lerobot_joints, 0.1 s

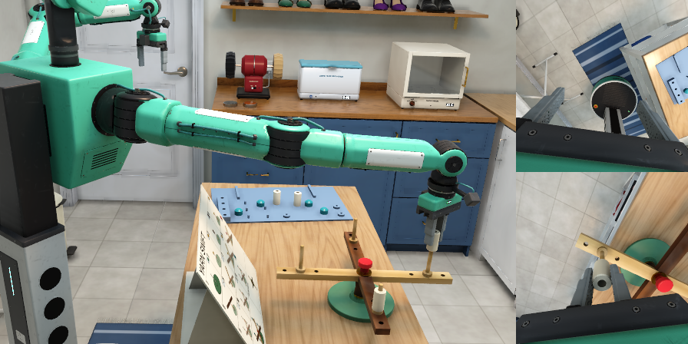R joints 82 76 -88 26 -86 86 -124, 395 -921 195, 0 0 -100, -96 28 0, 25. L joints 121 43 -103 96 -67 97 -129, 568 251 431, 0 0 -100, 0 -100 0, 110. Torso joints 727. Base. Camera -814 -1265 818, 75 55 -37, 60 -80 4
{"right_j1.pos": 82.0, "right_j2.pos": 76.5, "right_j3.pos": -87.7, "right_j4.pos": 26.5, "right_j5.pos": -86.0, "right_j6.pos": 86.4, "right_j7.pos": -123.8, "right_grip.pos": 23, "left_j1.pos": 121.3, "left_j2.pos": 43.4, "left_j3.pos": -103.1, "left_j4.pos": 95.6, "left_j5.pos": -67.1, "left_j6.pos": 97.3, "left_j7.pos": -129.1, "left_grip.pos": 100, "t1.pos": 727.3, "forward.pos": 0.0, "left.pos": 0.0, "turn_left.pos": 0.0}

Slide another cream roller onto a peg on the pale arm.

{"right_j1.pos": 80.2, "right_j2.pos": 76.1, "right_j3.pos": -87.6, "right_j4.pos": 25.8, "right_j5.pos": -84.6, "right_j6.pos": 85.3, "right_j7.pos": -124.2, "right_grip.pos": 0, "left_j1.pos": 121.3, "left_j2.pos": 43.4, "left_j3.pos": -103.1, "left_j4.pos": 95.6, "left_j5.pos": -67.1, "left_j6.pos": 97.3, "left_j7.pos": -129.1, "left_grip.pos": 100, "t1.pos": 727.3, "forward.pos": 0.0, "left.pos": 0.0, "turn_left.pos": 0.0}
